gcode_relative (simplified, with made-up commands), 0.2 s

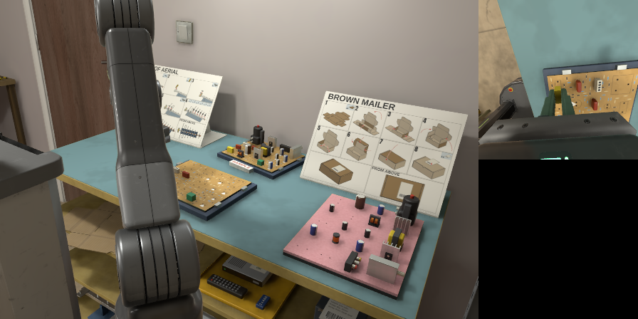R 451 403 72, 0 0 -100, 100 -7 0, 11. Base. Camera -286 -362 568, 77 49 -41, 54 -84 3

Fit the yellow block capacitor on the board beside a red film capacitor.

G91 G1 X-0.3 Y-0.4 Z-3.8 A0.0 B0.0 C0.0 S7.3
